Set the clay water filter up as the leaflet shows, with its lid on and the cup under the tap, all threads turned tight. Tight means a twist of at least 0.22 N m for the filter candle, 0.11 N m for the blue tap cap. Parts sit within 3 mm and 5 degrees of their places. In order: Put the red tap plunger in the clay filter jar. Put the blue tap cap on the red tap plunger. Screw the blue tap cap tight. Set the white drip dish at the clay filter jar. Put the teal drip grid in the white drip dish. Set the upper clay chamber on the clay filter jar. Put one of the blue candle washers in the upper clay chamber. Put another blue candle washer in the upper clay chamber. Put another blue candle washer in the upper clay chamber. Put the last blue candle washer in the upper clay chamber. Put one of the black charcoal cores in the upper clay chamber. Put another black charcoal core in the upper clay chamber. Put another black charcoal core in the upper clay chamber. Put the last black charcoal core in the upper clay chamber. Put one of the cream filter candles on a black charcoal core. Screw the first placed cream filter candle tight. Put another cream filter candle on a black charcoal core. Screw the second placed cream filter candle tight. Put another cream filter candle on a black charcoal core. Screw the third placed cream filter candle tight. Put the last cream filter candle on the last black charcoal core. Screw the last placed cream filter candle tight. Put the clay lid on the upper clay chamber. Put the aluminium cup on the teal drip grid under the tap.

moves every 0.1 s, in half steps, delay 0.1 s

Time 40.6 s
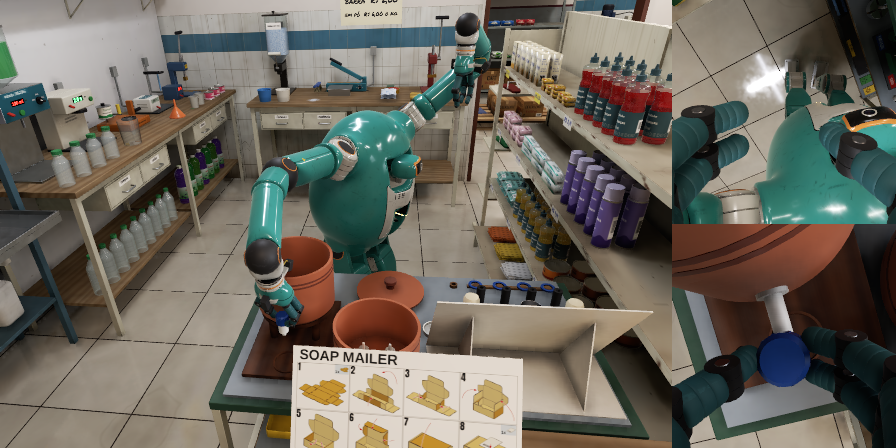C528 R463674460504594535589512457024t500477645i512518645m488520646e461605513 L602590633500600499442499419043t500531645i512470646m488470646e629568691

R498500500504596536500
R498500500504594536500
R498500500504594538500
R498502500504596538500
R498502500504596538500
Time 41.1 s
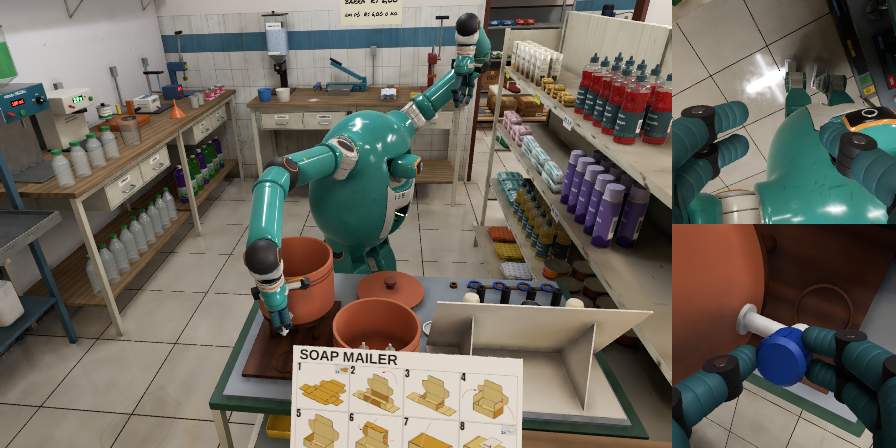C528 R463674459504594535513534407026t500476646i512519645m488520646e461605512 L602590632500600499442499419043t500531645i512470646m488470646e629568691

R498500500506594536500
R498500500506596536500
R498500502504596538500
R498502502504594538500e506494499 Le502500500
R498502502504596536500
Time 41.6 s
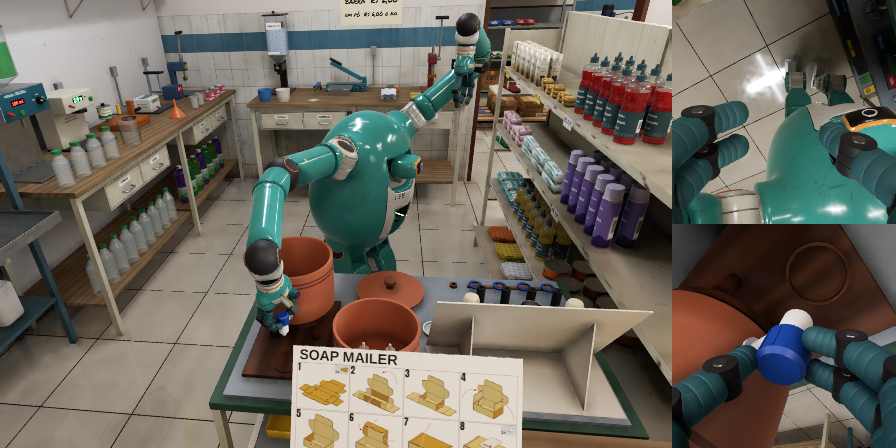C528 R463674459504594535425526439026t500476646i512519646m488519646e461605512 L602590632500600499442499419043t500531645i512470646m488470646e629568691

R498502502504594536500
R498502502504596536500t500507498i500497499m500497499
R498500502504596536500t500507498i500496499m500496499
R498500502504596536500t500507498m500495498
R498500500504596538500
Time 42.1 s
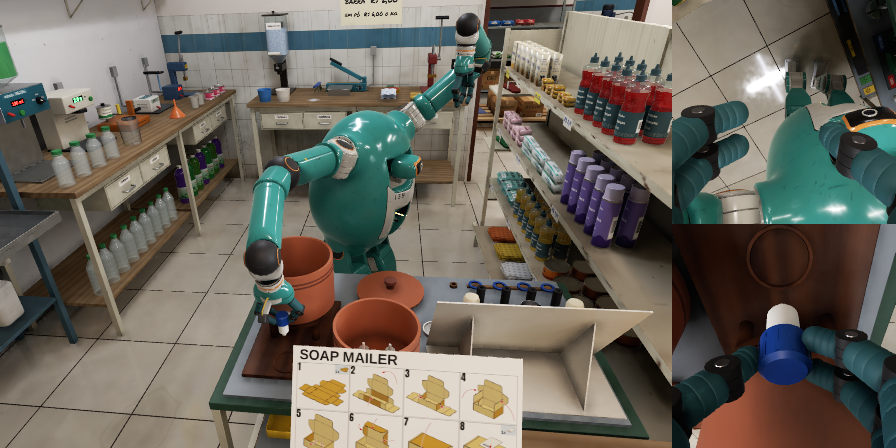C528 R463674459504594535403495524024t500478645i512519646m488520647e462604512 L602590632500600499442499419043t500531645i512470646m488470646e629568691

R498502500504596538500m500494498
R498502502504596538500
R498502502504588534500
R498502502505554522500
R498502502503518508500t500505499i500494498m500491497
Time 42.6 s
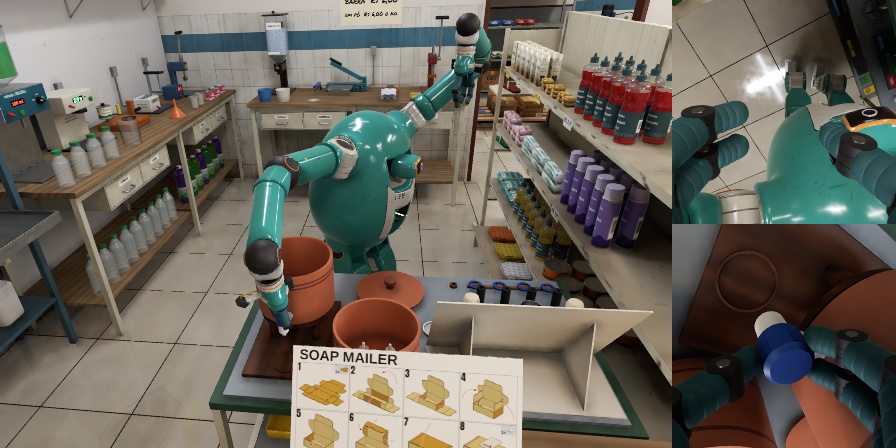C528 R463674459504594534464469588024t500479644i512520647m488521647e462604512 L602590632500600499442499419043t500531645i512470646m488470646e629568691

hold
hold
R498500502t500503500i500495498m500493498
R500496500502492498500t500501500i500498499m500498499
R500488498500458486500t500499500i500501500m500501500
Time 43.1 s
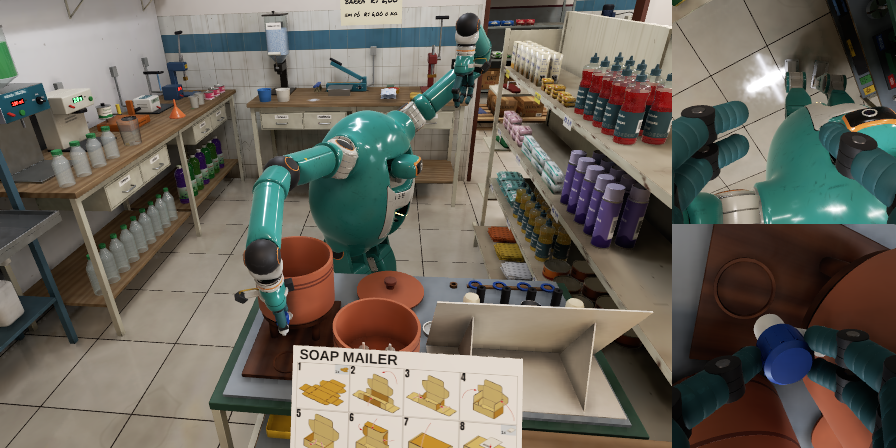C528 R463674459504594534472468590025t500479644i512520647m488522647e462604512 L602590632500600499442499419043t500531645i512470646m488470646e629568691

R499480494499422472500t500498500i500502500m500502500
R500486496498406466500t500497499i500504500m500504500e509496495
R500496500496406466500t500496500i500506500m500506500
R502498500496406466500i500506500
R498502500496404466500t500497501i500504500
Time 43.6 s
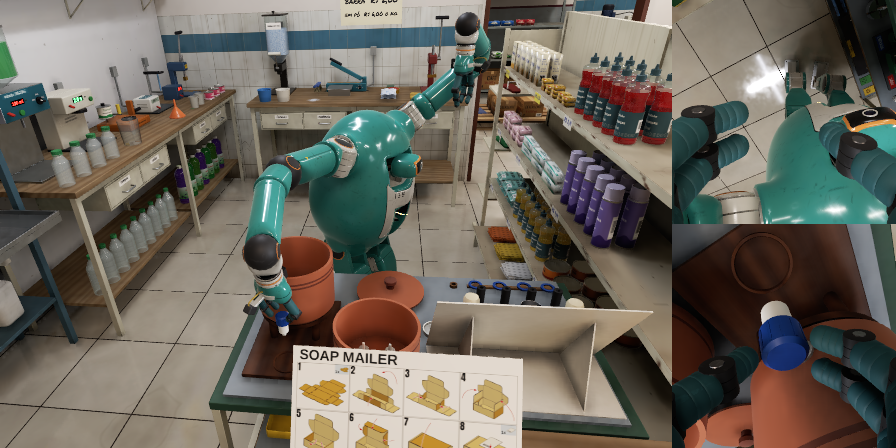C528 R463671458503594534412487545033t500475644i512525647m488526647e463604512 L602590633500600499442500419043t500531645i512470646m488470646e629568692

R502502500496402464500
R500500500496404466500t500498501
R500500500496404466500
R500500500496404466500
R500500500496404464500
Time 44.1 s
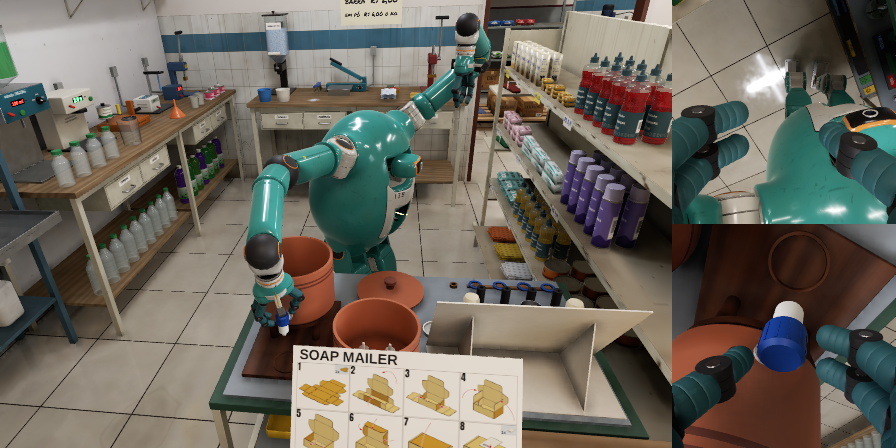C528 R463671458503594533408515465038t500472645i512528647m488528647e461604513 L602590632500600499442500419043t500531645i512470646m488470646e629568692

R500500500498404464500
R498502500498404466500
R500502502496406466500
R500500502496406464500
R498500500496404464500e504498498
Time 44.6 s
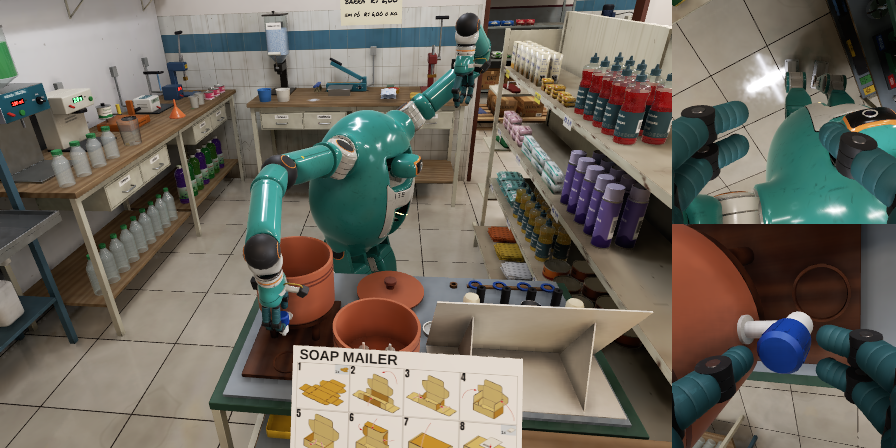C528 R463671459504594533489533406039t500472645i512528647m488528647e460604513 L602590632500600499442500419043t500531645i512470646m488470646e629568692

R500500500496402466500
R502500500496404466500
R500498500498406466500
R500502500498404464500
R500502500496404464500
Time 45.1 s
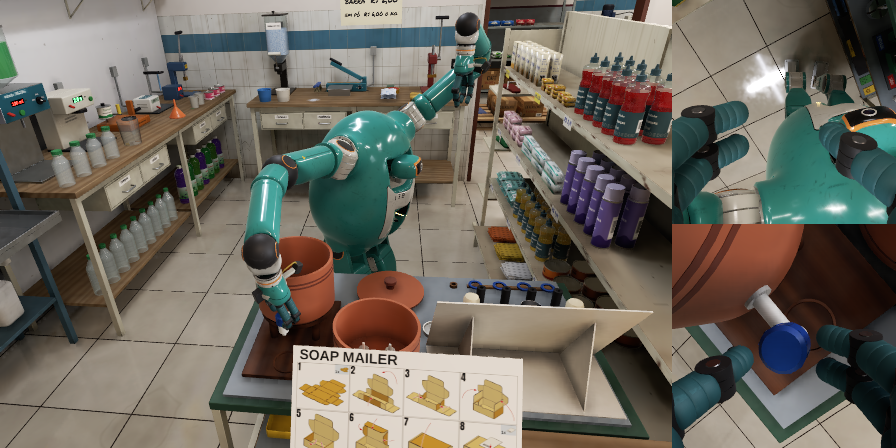C528 R463671459505594533576518438039t500472645i512528647m488528647e461604513 L602590633500600499442499419043t500531645i512470646m488470646e629568691

R500500500496404466500
R500500500496404466500
R500502500496404466500
R500502500496404466500
R500502500498404466500
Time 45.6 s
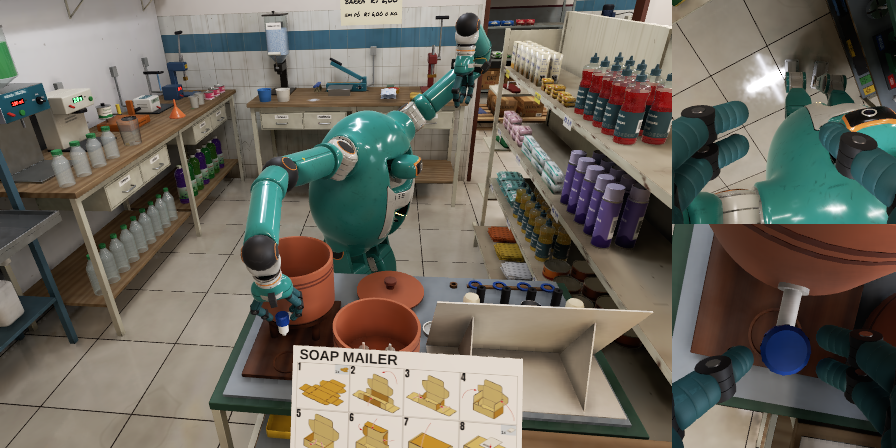C528 R463671459505594534596486524039t500472645i512528647m488528647e461605513 L602590632500600499442499419043t500531645i512470646m488470646e629568691

R500506502498404466500
R500514504496406466500
R499516506496406466500e498494502
R501514506496410466500
R502508504497444478500
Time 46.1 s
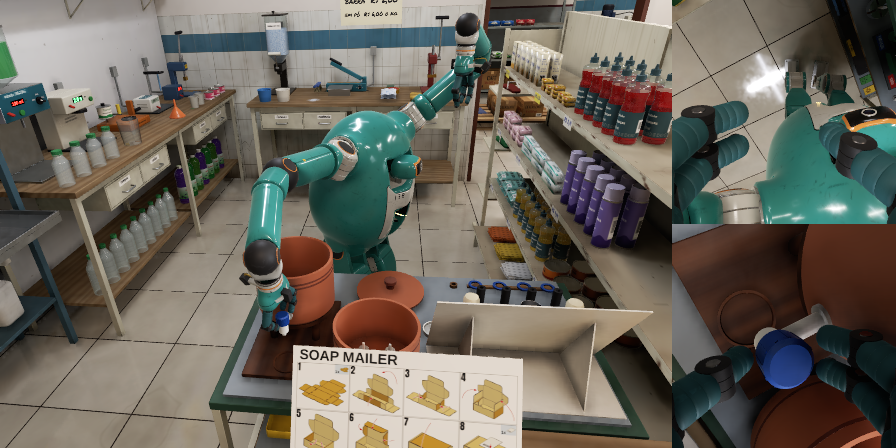C528 R463674460504593535532465588039t500472645i512528647m488528647e461605513 L602590632500600500442500419043t500531645i512470646m488470646e630568691

hold
hold
hold
Rt500504501i500495500m500495500
Rt500511501i500488500m500487500
Rt500509500i500491500m500491500
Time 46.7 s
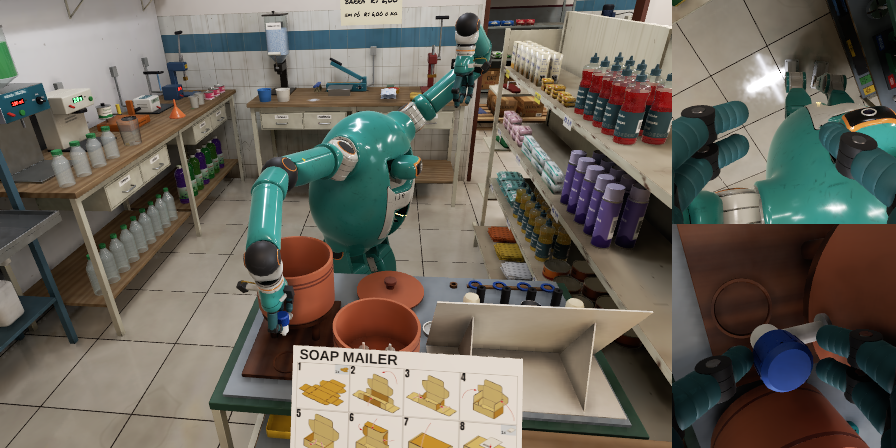C528 R463675460504594535516465592038t500473645i512527647m488527647e460605513 L602590632500600499442499419043t500531645i512470646m488470646e630569691

Rt500502498i500500499m500500499
Rt500504497i500502499m500500498
Rt500506496i500500498m500498497
R500500502500506502500i500498499
R500500502502540516500t500510498i500495499m500495499
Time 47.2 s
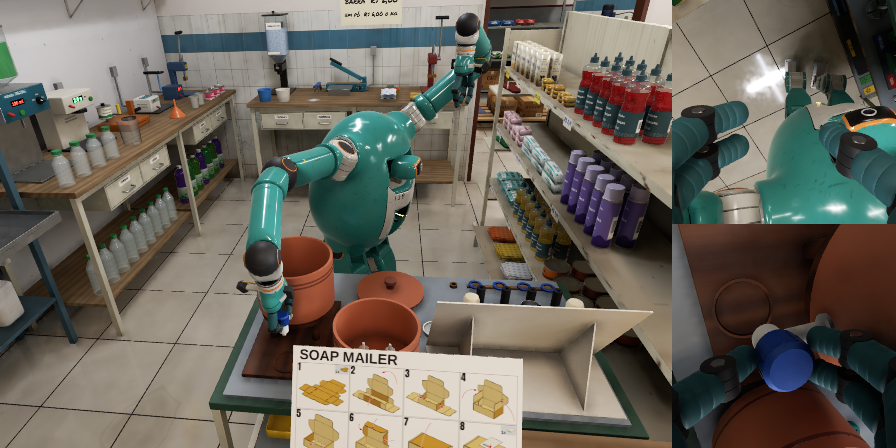C528 R463675460504594535516465592029t500475645i512522646m488521646e460605513 L602590632500600499442500419043t500531645i512470646m488470646e630569691

R500498502503576530500t500509498
R500498502504592534500
R500500504504596534500
R500500502504598536500t500509498i500496499
R500498502506596536500
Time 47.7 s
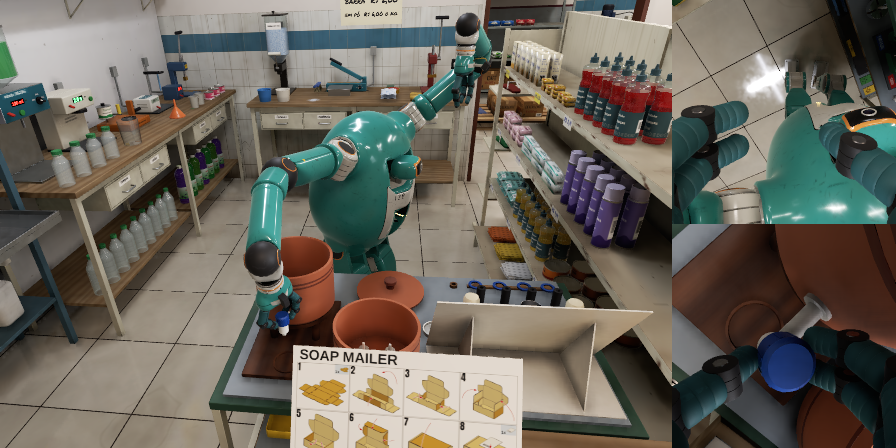C528 R463675460504594535576474560026t500477645i512520646m488519645e460605513 L602590632500600499442500419043t500531645i512470646m488470646e630569691

R500500502504596536500i500496499m500496499
R500500500504594536500
R500500500504596536500
R500502500504596536500m500494499
R498502500504596536500
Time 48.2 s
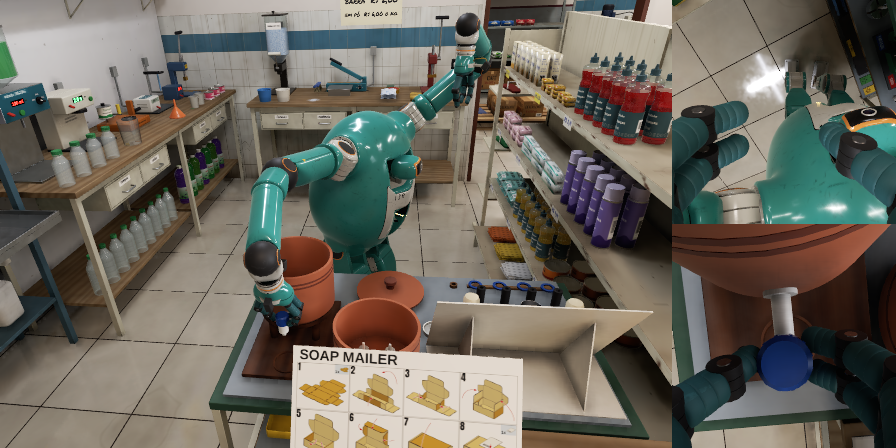C528 R463675460505594535596505474024t500478645i512518645m488521646e460605513 L602590632500600499442499419043t500531645i512470646m488470646e630569691

R498500500504596536500e506492499
R498500502504596536500
R498500502504596536500
R498502502506596538500
R498502502506596538500
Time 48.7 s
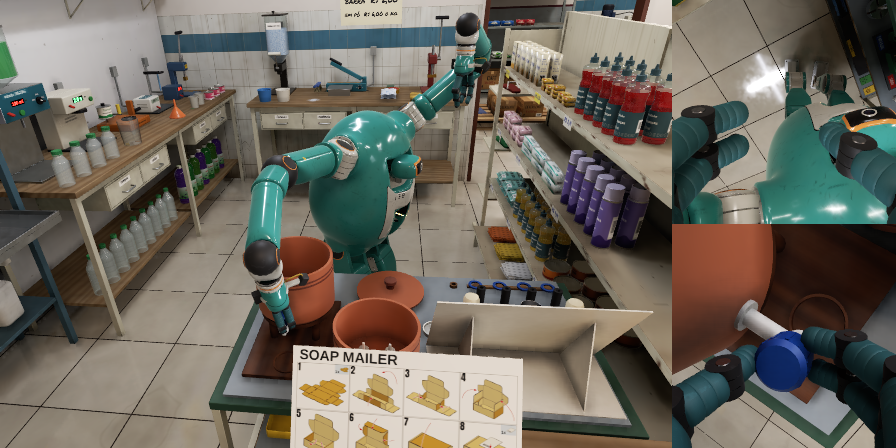C528 R463675460506594534532530410025t500477646i512519645m488521646e460604513 L602590632500600499442499419043t500531645i512470646m488470646e629568691

R496500502506596536500
R496500502506596536500
R496500502506596536500
R496500504506596536500
R496500504506596536500
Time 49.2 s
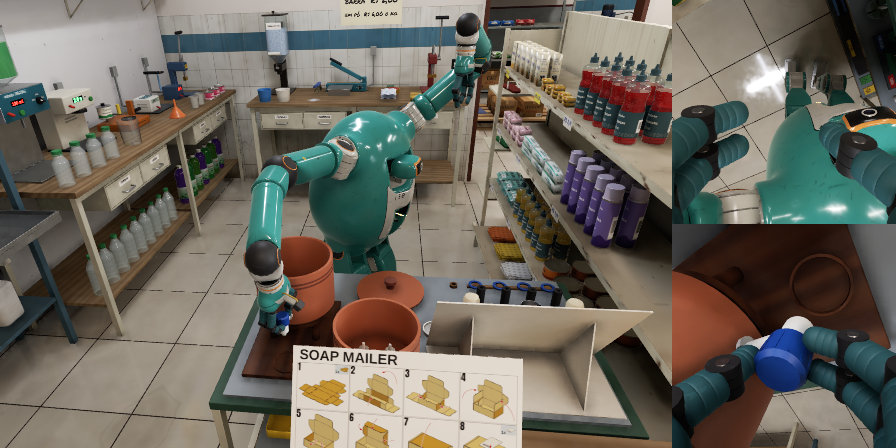C528 R463675459505594534440530426025t500477646i512519645m488520646e460604513 L602590632500600499442500419043t500531645i512470646m488470646e630568691

R498500504506596536500
R498500504506594536500
R496502504506594536500
R496502504506596536500
R498502502506596536500
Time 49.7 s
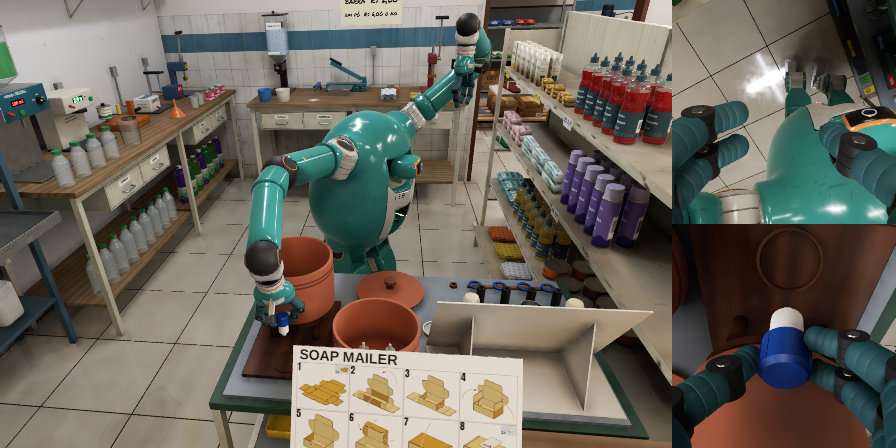C528 R463675460505594534400503505024t500479645i512520646m488519646e461604513 L602590632500600499442500419043t500531645i512470646m488470646e629568691

R498502502506596538500e506496497 Le502500500
R496502502504596538500
R496502502504596538500
R496502502506590536500
R496500502505554522500
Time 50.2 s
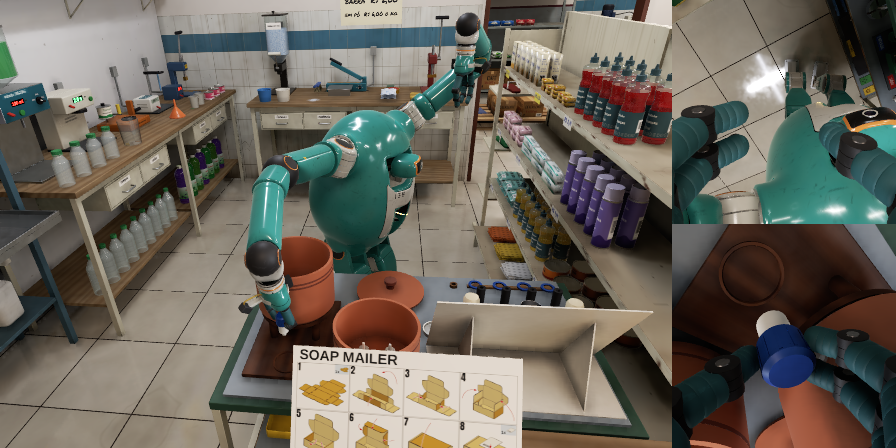C528 R463675460504594534448473581025t500478645i512520646m488519646e461604513 L602590632500600499442500419043t500531645i512470646m488470646e630568691

R496500504501518508500
hold
R496500504502500500500
hold
hold
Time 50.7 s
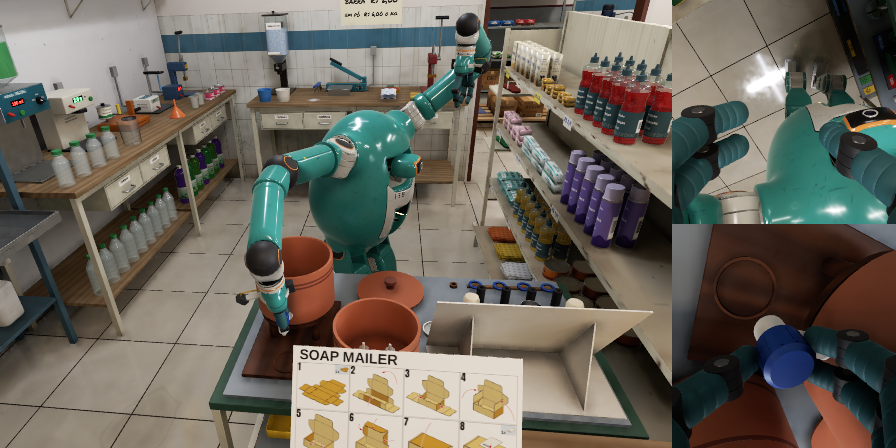C528 R463675459505594534472469591025t500477645i512520646m488519646e461604513 L602590632500600499442500419043t500531645i512470646m488470646e630568691

R496498502t500506498i500496499m500497499
R496494502502492498500t500502500i500499500m500499500
R498486498501460488500t500499500i500501500m500501500
R497478494497426474500t500498500i500502500m500502500
R497482494496410468500t500497500i500504500m500503500
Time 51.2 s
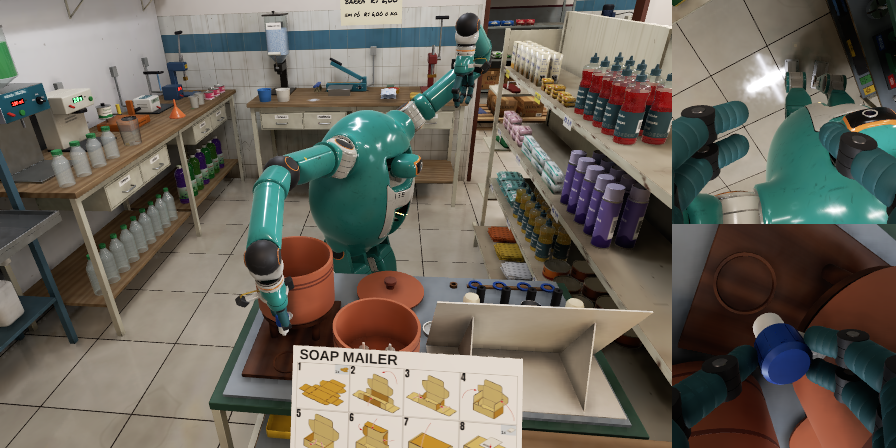C528 R463674459504594535452471583028t500476646i512521646m488521647e462604512 L602590632500600499442500419043t500531645i512470646m488470646e630568691

R500494498496406466500t500496500i500505500m500504500
R502500500496408466500t500497500i500505500m500505500
R500500500496408468500
R500500500496406468500i500502500m500503500
R500500500496408466500e504496500 Le500500498
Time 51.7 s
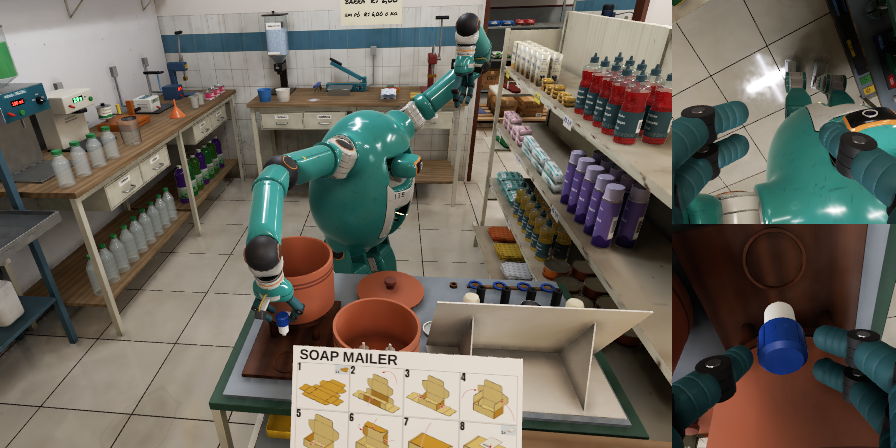C528 R463672459503594534401498513037t500472645i512526646m488526647e461604513 L602590632500600499442500419043t500531645i512470646m488470646e630568691

R500500498498408466500i500501500
R502500498498406466500
R500498500496408466500
R498500502496408466500
R500500500496408466500
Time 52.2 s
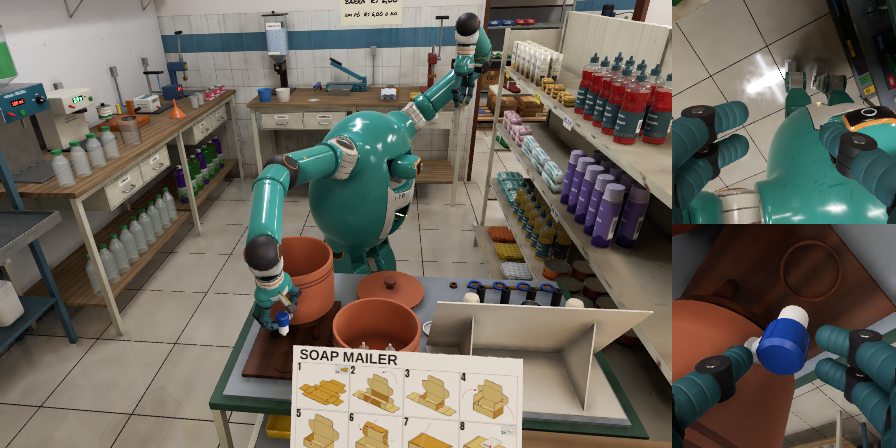C528 R463672458503594533432526432038t500472645i512527646m488527647e461604513 L602590632500600499441499419043t500531645i512470646m488470646e630568691

R502500500496408466500
R500500498496410468500
R498500500498408468500
R500506502498408466500
R500514504496408466500
